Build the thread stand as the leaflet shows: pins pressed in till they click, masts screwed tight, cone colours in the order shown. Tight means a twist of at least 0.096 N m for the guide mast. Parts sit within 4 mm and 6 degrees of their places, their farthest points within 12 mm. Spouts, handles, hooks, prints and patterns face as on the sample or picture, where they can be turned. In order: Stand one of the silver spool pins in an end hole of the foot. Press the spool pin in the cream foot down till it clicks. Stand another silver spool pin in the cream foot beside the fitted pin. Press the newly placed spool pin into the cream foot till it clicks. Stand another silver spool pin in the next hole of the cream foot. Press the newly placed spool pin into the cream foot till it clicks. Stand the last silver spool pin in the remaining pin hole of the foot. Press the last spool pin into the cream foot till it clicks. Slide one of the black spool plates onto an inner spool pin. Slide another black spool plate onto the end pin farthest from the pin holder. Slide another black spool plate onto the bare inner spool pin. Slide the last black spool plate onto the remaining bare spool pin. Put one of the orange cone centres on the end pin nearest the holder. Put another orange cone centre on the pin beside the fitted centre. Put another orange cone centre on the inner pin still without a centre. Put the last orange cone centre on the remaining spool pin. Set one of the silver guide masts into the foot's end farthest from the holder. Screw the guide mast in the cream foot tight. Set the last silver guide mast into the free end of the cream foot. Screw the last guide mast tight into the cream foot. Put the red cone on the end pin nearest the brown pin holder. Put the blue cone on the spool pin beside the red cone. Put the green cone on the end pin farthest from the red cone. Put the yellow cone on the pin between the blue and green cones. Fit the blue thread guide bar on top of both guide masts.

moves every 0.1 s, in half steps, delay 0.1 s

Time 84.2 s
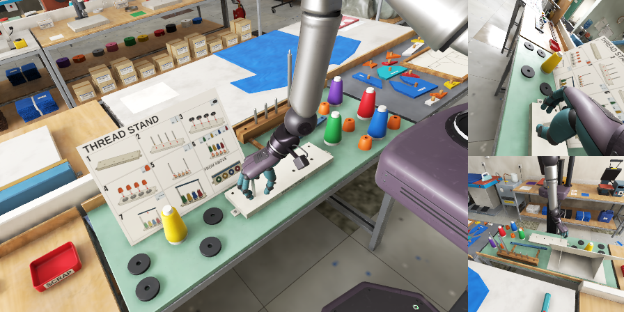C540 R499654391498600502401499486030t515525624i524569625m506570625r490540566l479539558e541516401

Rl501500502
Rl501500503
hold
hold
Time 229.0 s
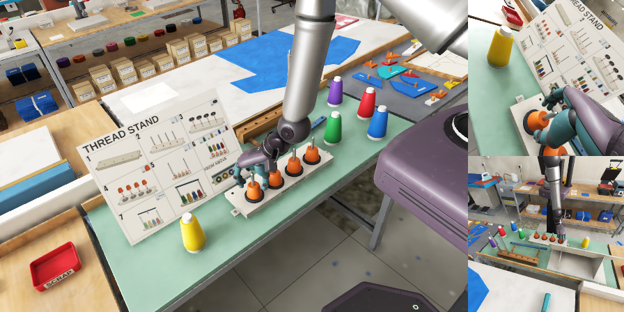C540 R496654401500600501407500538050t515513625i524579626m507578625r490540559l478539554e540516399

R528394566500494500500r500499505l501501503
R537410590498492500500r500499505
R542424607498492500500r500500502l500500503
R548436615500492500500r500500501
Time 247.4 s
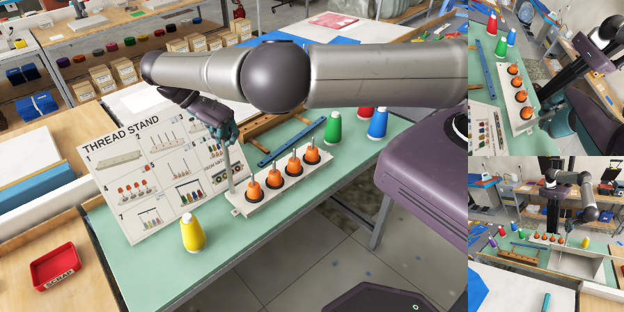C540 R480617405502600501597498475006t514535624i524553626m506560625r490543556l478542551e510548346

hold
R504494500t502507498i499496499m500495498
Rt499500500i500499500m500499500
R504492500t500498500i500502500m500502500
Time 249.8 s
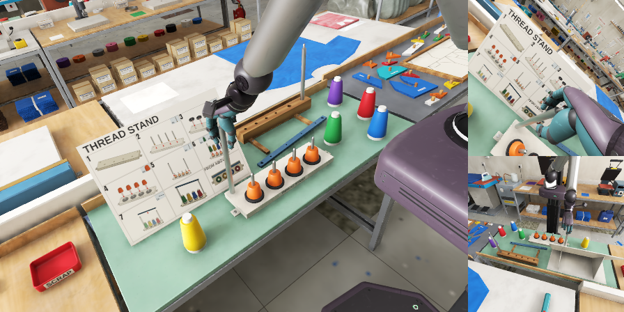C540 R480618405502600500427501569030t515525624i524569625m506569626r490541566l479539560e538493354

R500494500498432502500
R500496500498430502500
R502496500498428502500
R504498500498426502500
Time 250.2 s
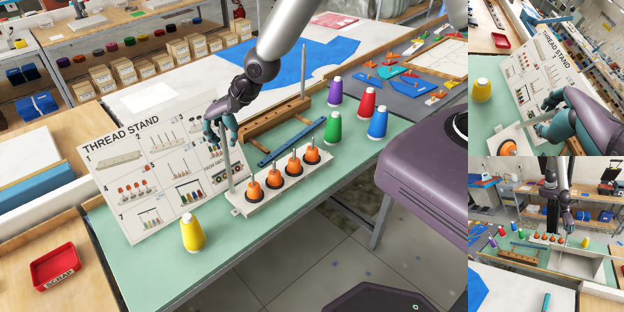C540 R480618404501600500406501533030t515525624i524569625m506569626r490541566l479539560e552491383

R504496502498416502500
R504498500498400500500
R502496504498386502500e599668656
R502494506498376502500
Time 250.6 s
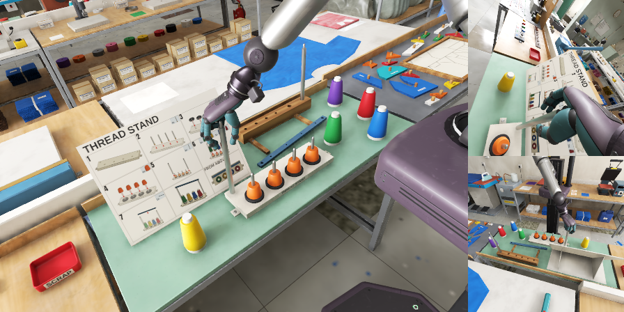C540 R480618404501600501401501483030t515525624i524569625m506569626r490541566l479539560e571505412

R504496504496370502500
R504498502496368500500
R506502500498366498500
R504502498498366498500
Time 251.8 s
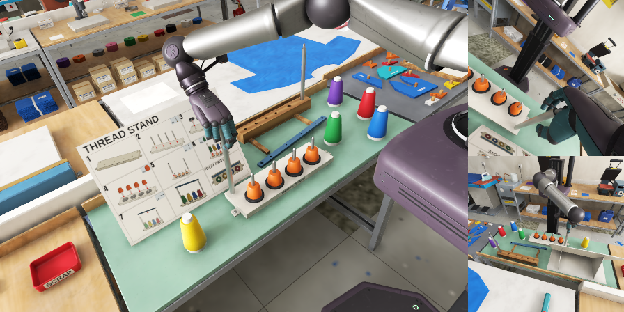C540 R480617405500600500562500421030t515525624i524569625m506569626r490541566l479539560e545546417

hold
hold
hold
Rt500505500i500496500m500495500
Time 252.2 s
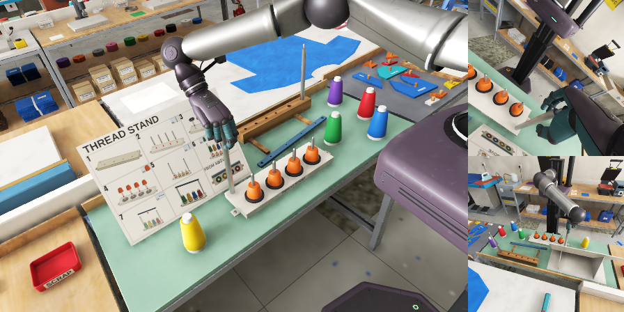C540 R480617405500600501563500422030t515525624i524569625m506569626r490541566l479539560e545545417

hold
Rt500505500i500495500m500494500
Rt500505500i500495500m500494500
Ri500495500m500494500
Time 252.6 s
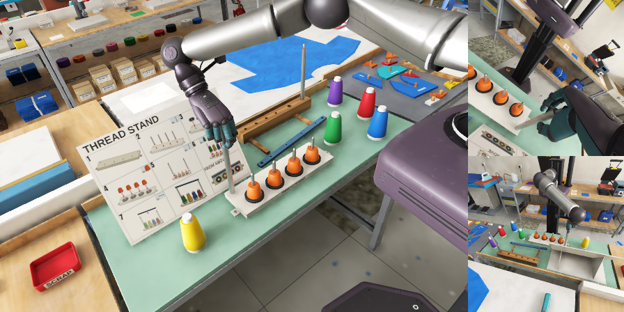C540 R480617405500600501563500422019t515530624i524564625m506563626r490541566l479539560e545545416

Rt500505500i500495500m500494500
Rt500505500i500495500m500494500
Rt499500500i500495500m500494500
Ri500495500m500499499
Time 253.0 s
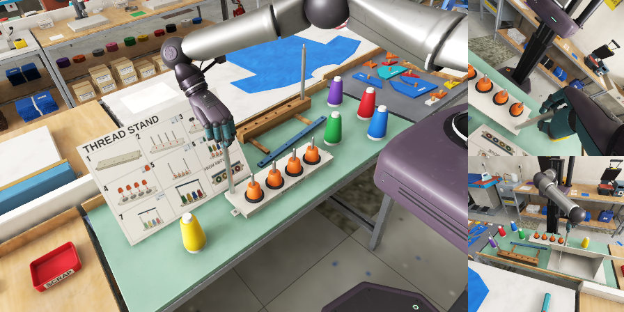C540 R480617405500600501563500422010t515533625i524558626m506557626r490541566l479539560e545545416

Rt500506498i499499499m500497498
Rt501513496i499498498m500496497r500500498l500501498
Rt501516495i499496498m500493497r500500497l501500497
R502498500500502500500t501512497i499496499m500494498l501500497
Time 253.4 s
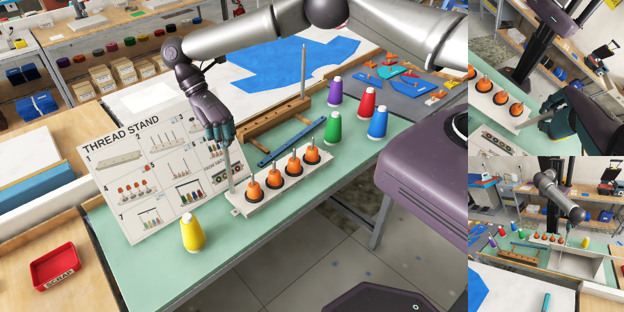C540 R480617405500600501563500422009t515534624i524558625m506557626r490541565l479539559e545545416

R504498498500522500500m500494497r500500497l501500497
R504498498500546500500r500500497
R504498500500582502500l500500498
R504498500500610502500i499495498r500500497l500500498e591488553
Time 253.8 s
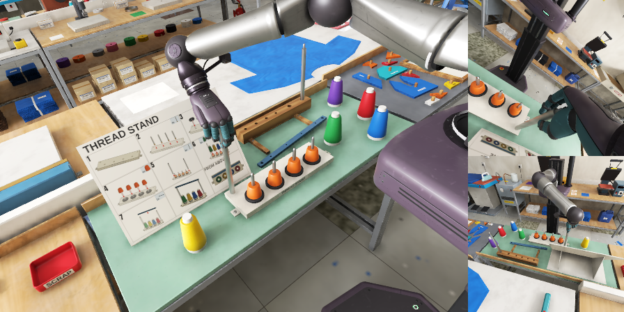C540 R480617405501600501549500413009t515534625i523557625m507557626r490540561l479539555e547545418

R504498500500630502500t501513496m499493497l500500498
R504498500498638500500t501515496i499494498m499492497r500501497l500501498
R502498498498640502500t502515495r500501497l500501498
R502498498500640502500
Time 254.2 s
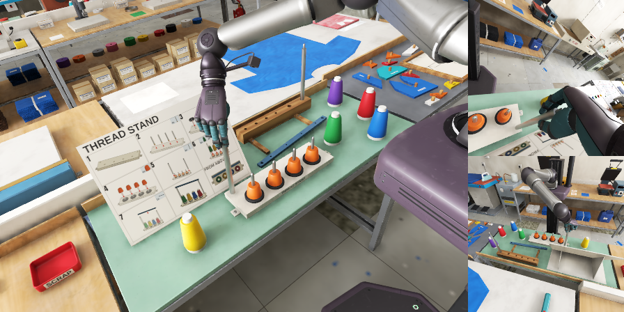C540 R480617405501600501476501403008t515534625i524558625m506557626r490541558l479540553e564541427

R502498498500640502500r499501498l500501499
R502500498500638502500
R504500496500628502500
R504500496500616502500
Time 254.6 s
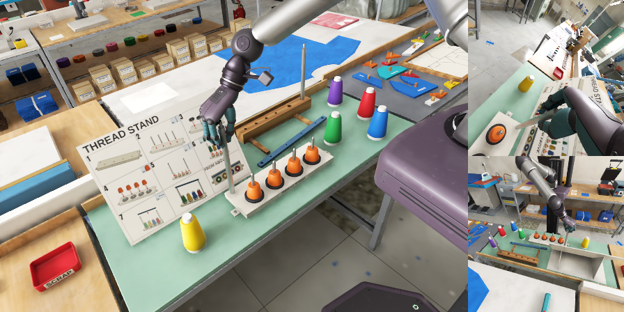C540 R480617405501600500412501452008t515534625i524557625m506556626r490542556l478541551e578523425

R504500496500604502500
R504500498500590502500
R502500498502580500500
R502500498502574500500
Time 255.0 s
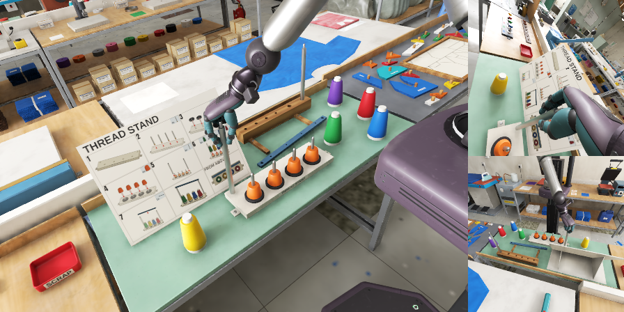C540 R480617405500600499401500511008t515534624i524557625m506557626r490542556l478541551e565498403

R502498498502572500500
R502500498502570500500
R504500498502570498500
R504500498502570498500
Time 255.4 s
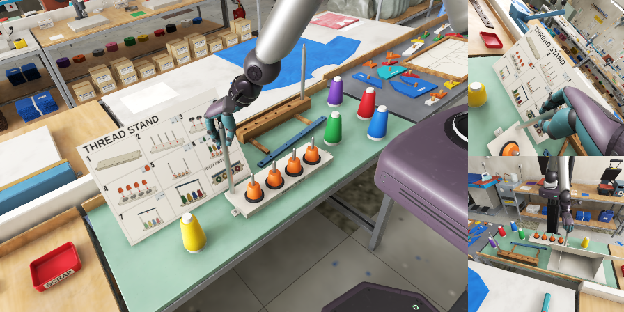C540 R480617405500600499414501552008t515534624i524557625m506557626r490542556l478541551e548491375

R502500498502570498500
R502500498502574500500
R502498498502576500500e435598300
R500498498502580500500
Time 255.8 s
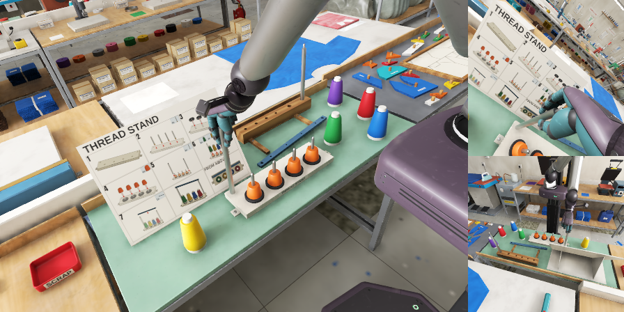C540 R480618405500600499444501583007t515535624i524558625m506556626r490542556l478541551e535496343

R500498498502594498500e450652329
R500498498502614498500
R500498498502630498500
R500498498502638498500
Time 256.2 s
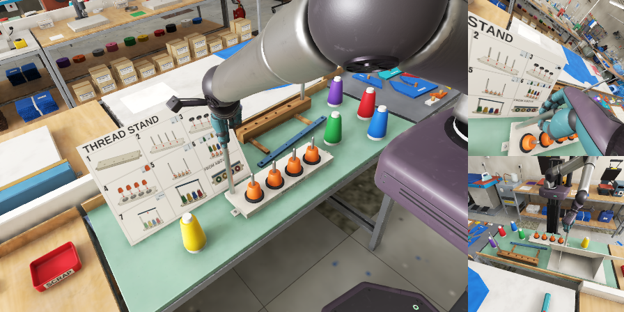C540 R480617405499600499500501600008t515534624i524557625m506556626r490542556l478541551e526519314

R500498498502638498500
R502498500500638498500
R502498500500638498500e448560611
R502498500500638498500
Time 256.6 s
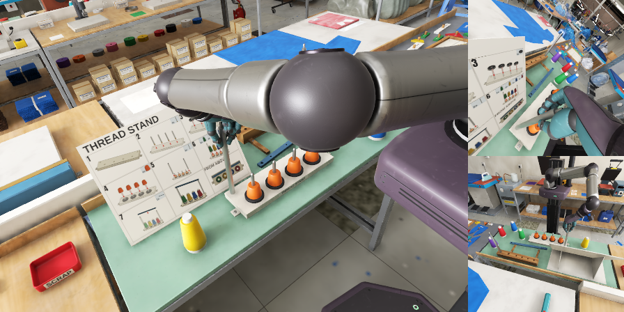C540 R480617405499600500574501568008t515535624i524557625m506556626r490542556l478541551e517540315

R502498500500620498500
R502498500498596500500
R504498498498560500500
R504498498498530500500t504514496i499493498m500491496r500501499l500501499
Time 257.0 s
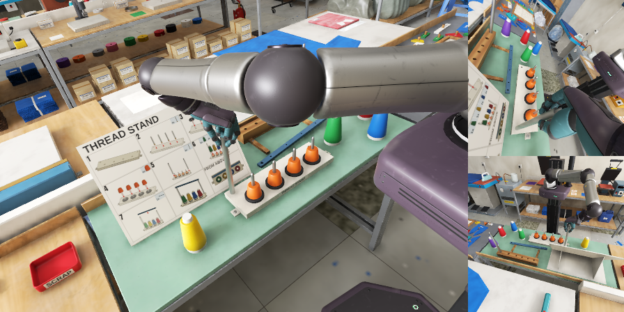C540 R480618405500600501600500506008t515535624i524557625m506557626r490542556l478541551e511546335

hold
hold
hold
R502496500t502512496i498495497m499493496
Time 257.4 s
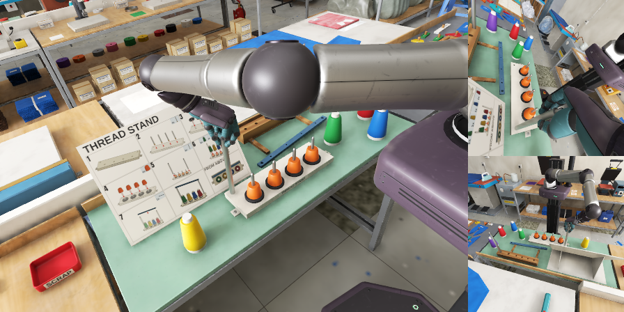C540 R480617405500600500600500498008t516534625i524557626m507556626r490543556l478542550e511546339

Rt501505499i499498499m500497499
R502494500t500499500i500501500m500501500
R504494498500498500500t500497500i500502500m500503500
R504496500500480500500t500495500i500504500m500504500e501506480
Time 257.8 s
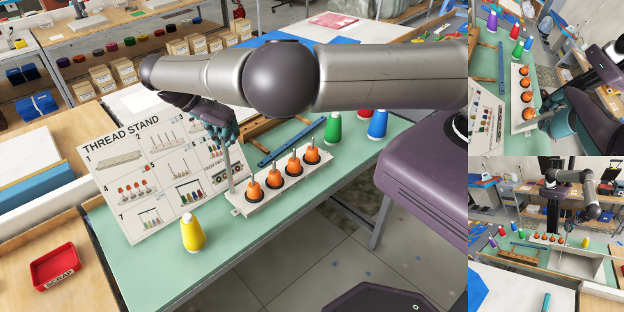C540 R480617405500600500600500498011t515533625i524558626m507558627r490543556l478542550e511546339

R502500498500454500500t500489500i500511500m500513499r500499504l500499503
R502502498500420500500t500492500m500511499
R502500496500394502500t500496500i500506500m500507499r500498507l501498506e524486393
R504498498500378500500m500501500r500499504l501499503
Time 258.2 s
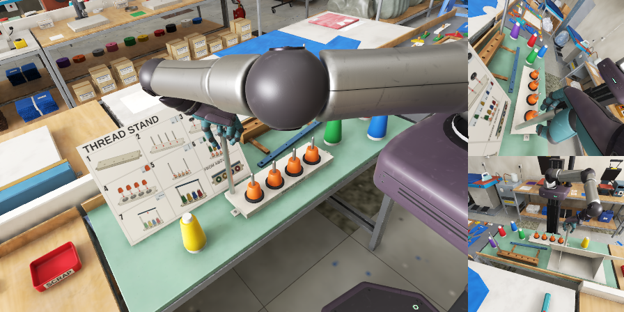C540 R480618405500600500596500528030t515524625i524568625m507569625r490542559l478541553e512546332

R504496498502372500500l501498503
R504498498502372500500r500500502l501499503
R504498498502372500500i499500500r500500502
R504498498502372500500r500500502
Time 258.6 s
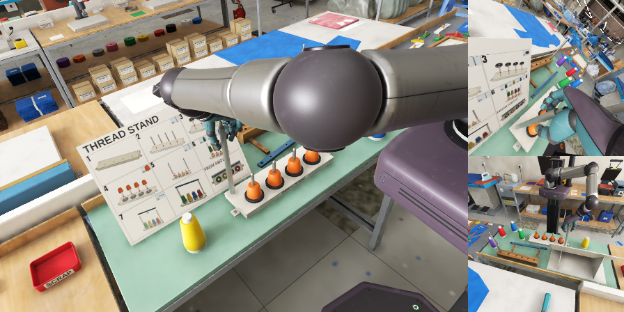C540 R480617405500600499550501586030t515524625i524569625m507569626r490541563l479539558e518539314

R504498500502372500500r500500502l500500501
R504500500502378502500
R504500500500384502500
R504498500500398502500
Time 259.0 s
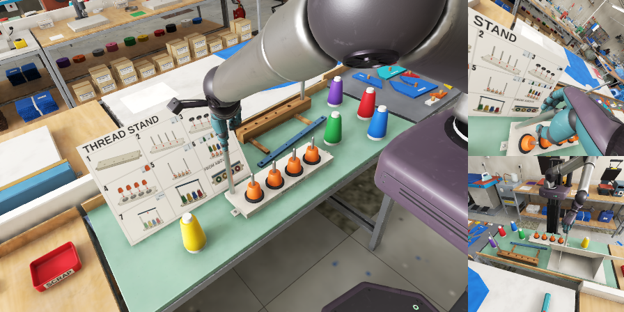C540 R480618405501600499478501597030t515524625i523569625m507569626r490541566l479539559e526518315

R500496500502412502500
R500494498502424502500
R498494496500428502500
R498492498498430504500
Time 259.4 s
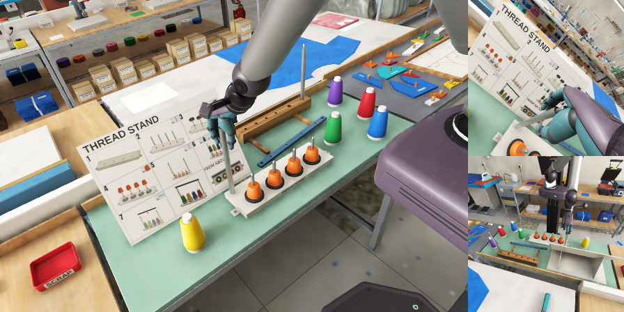C540 R481618405502600500431501573030t515524625i523569625m507569626r490541566l479539559e535496346

R500494500498430504500
R500494500498430504500
R500494498500430502500
R500494498498428502500
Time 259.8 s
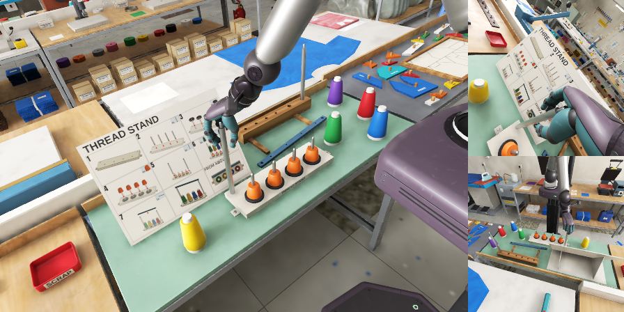C540 R480618404501600500408501538030t515524625i523569625m507569626r490541566l479539559e548491376

R502494500498426502500
R502494504498424502500
R502496504498410502500e613624665
R502494504498394502500
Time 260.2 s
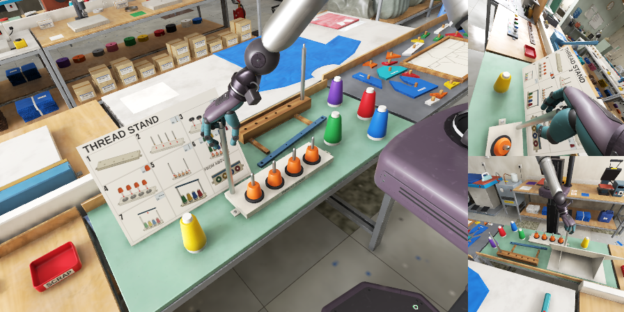C540 R480618404501600500400501494030t515524625i523569625m507569626r490541566l479539559e565499405

R502494504498380502500e565668620
R504492506498374502500
R504496502498372502500
R504498500498370500500
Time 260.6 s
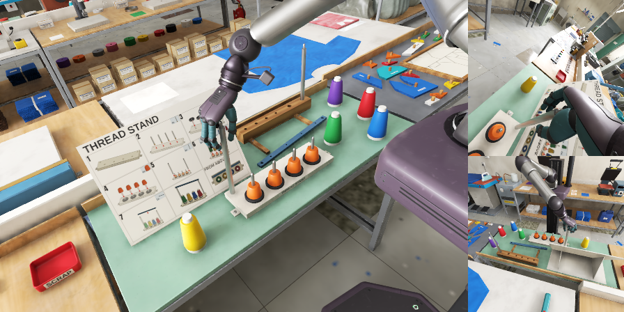C540 R480617405501600501428501430030t515524625i523569625m507569626r490541566l479539559e577525426

R502500498498370498500
R502498498498370498500
R502498498498372498500
R504498498498374498500
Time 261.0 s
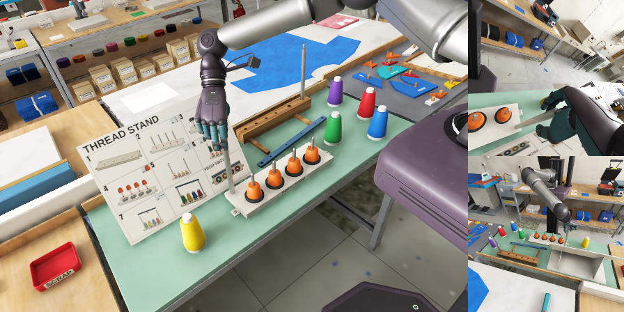C540 R480617405499600501498501400030t515524625i523569625m507569626r490541566l479539559e564541427

R504498498500390498500
R504498498500410498500
R504496498500444498500
R504496500500472498500
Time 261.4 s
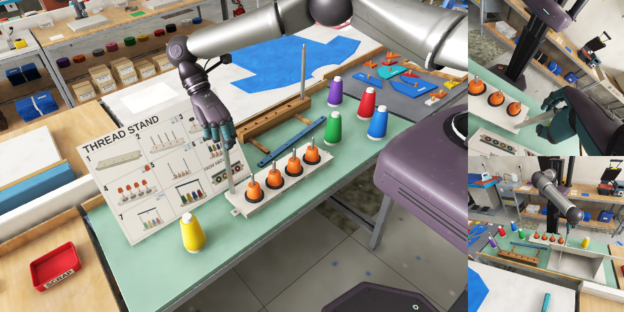C540 R480617405499600500558500418030t515524625i523569625m507569626r490541566l479539559e547545418

R504498500
hold
hold
Rt500505500i500496500m500496500
Rt500507500i500495500m500494500
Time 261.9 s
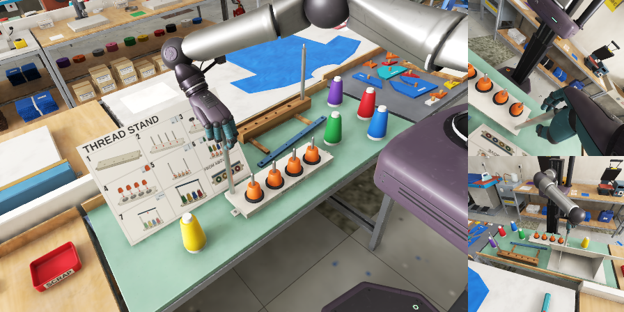C540 R480617405500600500563500423030t515524625i523569625m507569626r490541566l479539559e545545416

Ri500495500m500494500
Rt500506500i500495500m500494500
Rt500506500i500495500m500494500
Rt500506500i500495500m500494500
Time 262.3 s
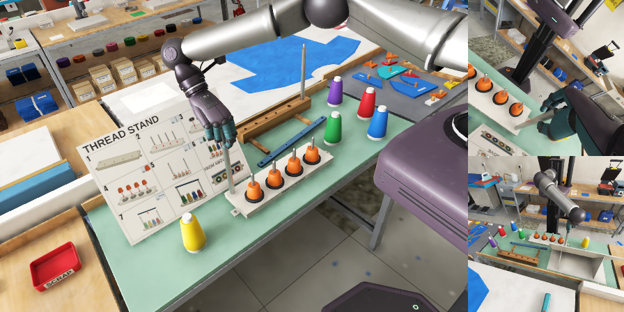C540 R480617405500600500563500423017t515531625i523563625m507562626r490541566l479539559e544545416

Rt500501500i500495500m500494500
Rt500500499i500495500m500499499
Rt500506498i500499499m500497498
Rt501512497i500498499m499496498r500500499l500501499
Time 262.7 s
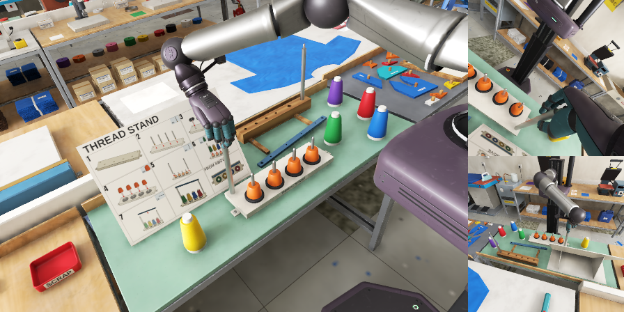C540 R480617405500600500563500423011t515532625i524558626m507558626r490541566l479539559e544545416

Rt501515496i499497498m499495498r500500497l501500497
Rt501513496i499495498m499494498
Rr500500497l501501497
R504498498500516500500r500500497l501501497e510506509
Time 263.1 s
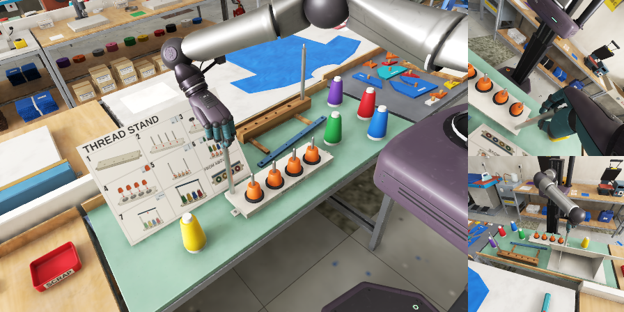C540 R480617405500600500563500423008t515535625i524558625m506557626r490540563l479539557e544545416

R504498498500540500500m500495498
R504498498500574500500r500500497l500500498
R504498498502602500500e581488549
R504498498500620500500t501514496i499494498m500494497r500501497l500500498
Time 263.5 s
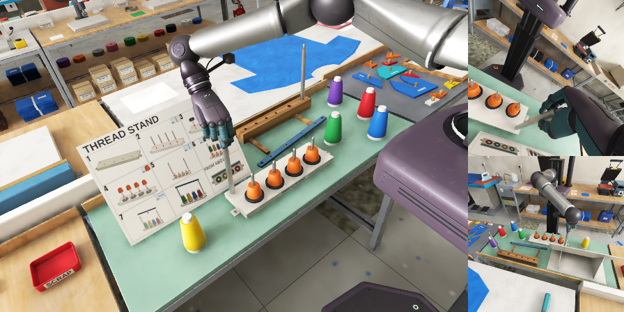C540 R480618405500600500540500408008t515535625i524558625m506557626r490540560l479540554e549545419

R504498498500628500500t502515495l500501498
R504498498500630502500t502516495r500501498
R504498498500630502500r500501498
R504498498500630502500i498494498m500493497l500501499
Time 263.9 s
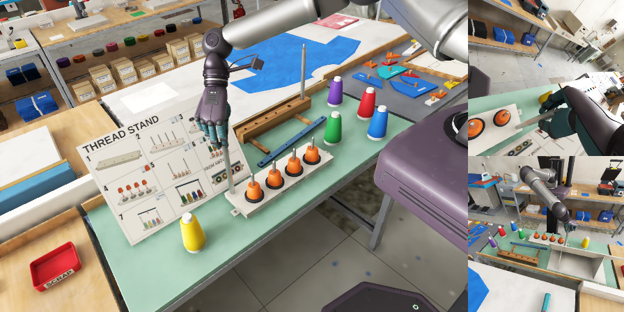C540 R480618405501600501466501406008t514535625i524558625m506557625r490541557l479541552e567539427

R502498498498630502500r499501499
R502498496500630502500
R502500494500628502500
R502500496500616502500
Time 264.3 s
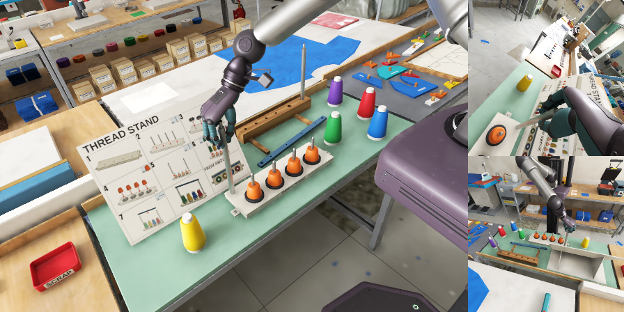C540 R480618405501600500410501456008t514535625i524558625m506557625r490542556l478542551e577521424

R502500496500600502500
R502500498500586500500
R502498498502578500500t505516495r500501500
R502498498502574500500
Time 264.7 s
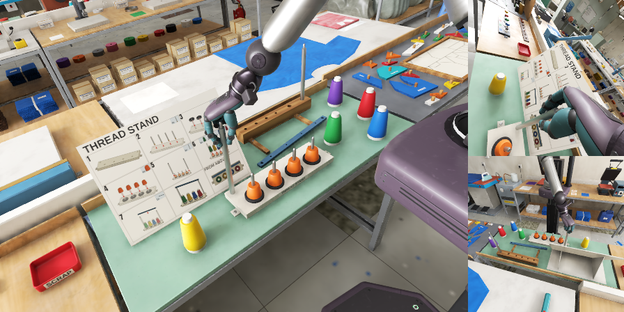C540 R480618405501600499401501515008t513535625i523557625m506557625r490542556l478542551e563497401

R502498498502572500500
R502498498502572500500
R502500498502572500500
R502500498502570500500
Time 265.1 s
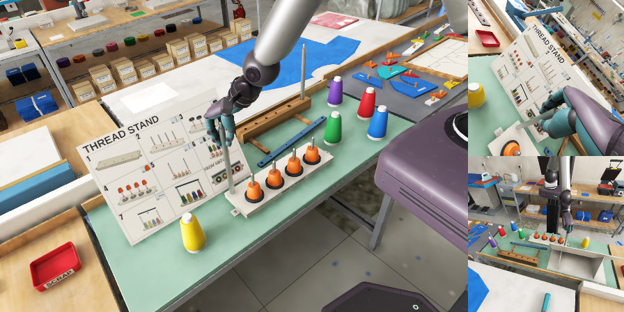C540 R480618405500600499416501555008t514535625i523558625m506557626r490543556l478542551e546491372

R502500500502570500500
R502500498502572498500
R502500500502586498500e432626280
R500498498502600498500
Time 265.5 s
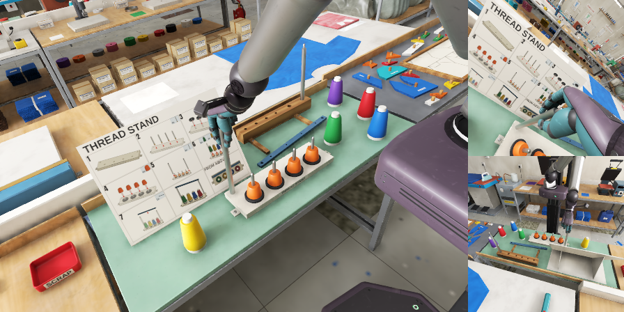C540 R480618405500600498447501585008t515535625i524558625m506557625r490543556l478542551e534498341

R500496498502612500500
R498496498504622500500e458674391
R500498498504626500500
R500498500502630498500
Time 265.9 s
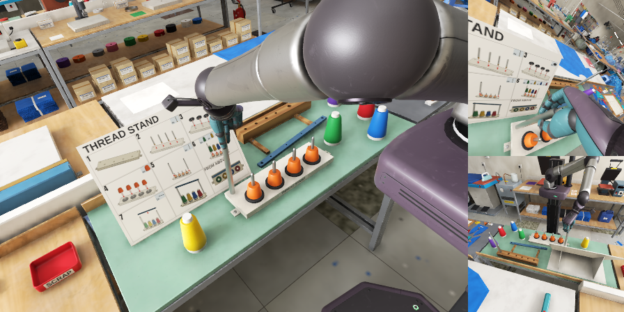C540 R480618405499600499511501599008t515535625i524558625m506557625r490543556l478542551e524525311

R500498500502630498500
R502498500500630498500
R502498500500630500500e452552609
R502498500500628500500
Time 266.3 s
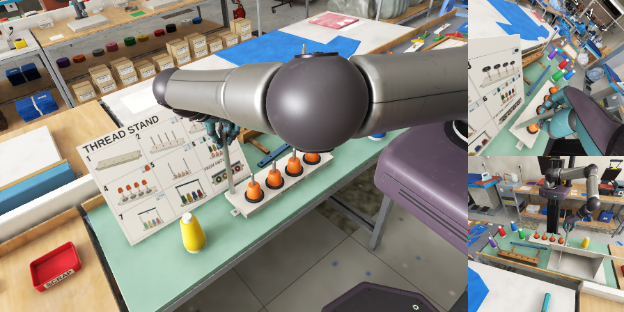C540 R480618404499600500578500563008t515535625i524558625m506557626r490543556l478542551e517542317

R502498500500612500500
R504498500498590498500
R504496500498556500500
R504496500498528500500
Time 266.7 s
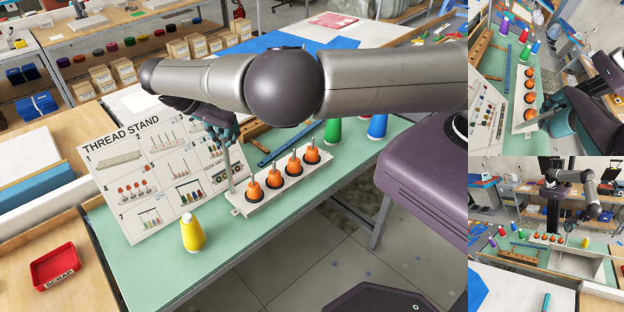C540 R480618405500600501600500504008t515535625i524558625m506557626r490543556l478542551e511546335

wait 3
Rt502509497i499495498m500496498
Rt500502500i500499500m500499500
R504494500t500498500i500502500m500502500
R504494500500498500500t500497500i500504500m500504500
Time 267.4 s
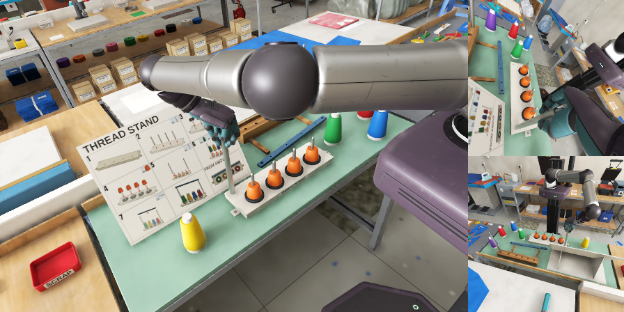C540 R480618405500600500600500497009t515534625i524558625m507557626r490543556l478542551e510546339

R502496500500480500500t500493500i500508500m500509500r500499501l500499501
R502502498500454500500t500490499i500509500m500512499r500500503e507504452
R502502496500420502500t500493499m500508499r500499504l500499504
R502500496502394500500t500497499m500503500r500497505l501498505
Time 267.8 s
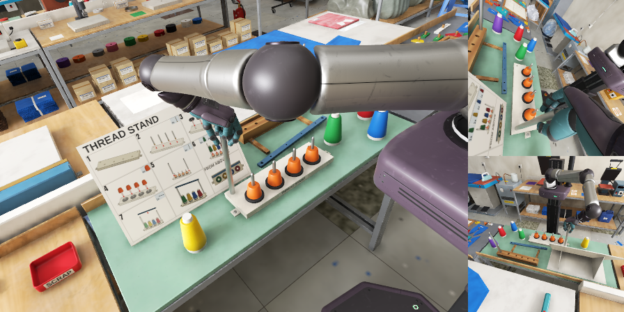C540 R480617405500600500600500507024t515527625i524566625m507566626r490542557l478541551e511546336

R502498498502378500500r500498506l501499506e537474380
R504498498502372500500t500501500l500500503
R504496500502370500500r500501503l500500503e548452403
R504496500502370500500r500500502
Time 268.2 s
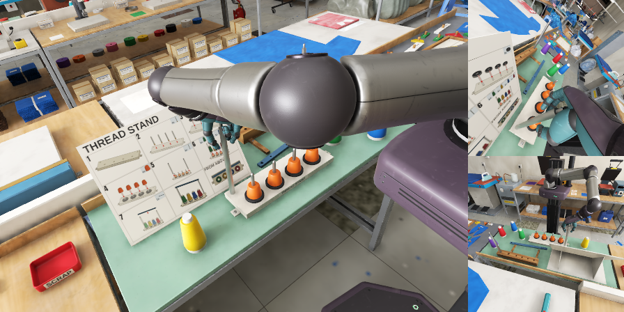C540 R480618405499600499573501568030t515524624i524569625m507569625r490540564l478539558e516542318

R502498500502370500500
R504500498502372500500l501500501
R504500500502378500500
R506500500502386500500
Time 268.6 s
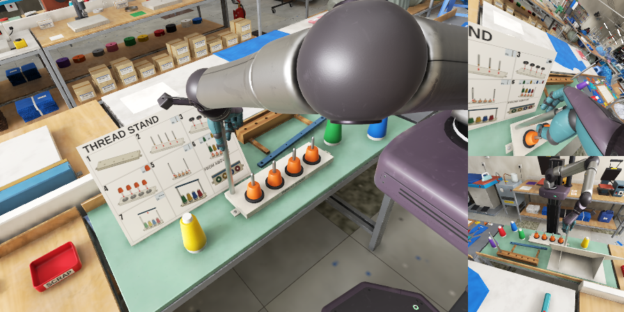C540 R480618405500600499505501600029t515525624i524569625m507569625r490540566l478539559e524526311

R504498500500400502500
R502496498500414502500
R498494498500424504500
R498494498500428504500
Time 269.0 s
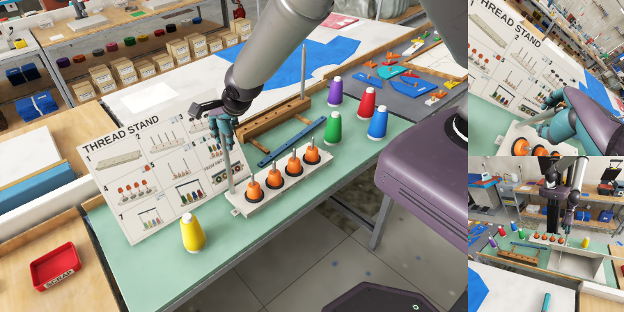C540 R481619405501600499445502584029t515525624i524569625m507569625r490540566l479539560e532500337

R498492498500430504500
R500492500500430502500
R500494500498430502500
R500496500498430502500
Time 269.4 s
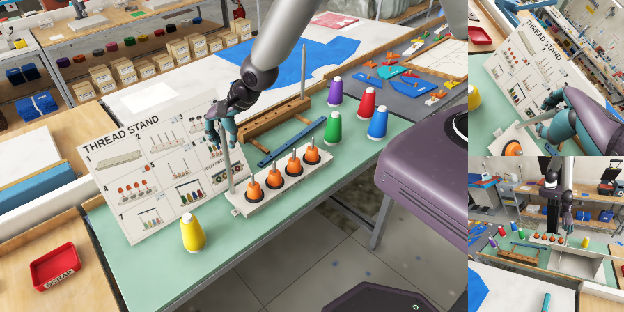C540 R480618404501600500415501553029t515525624i524569625m507569625r490540566l479539560e544491368

R502496500498428502500
R502496500498426502500
R502496502498424502500
R502496502498412502500e613622667
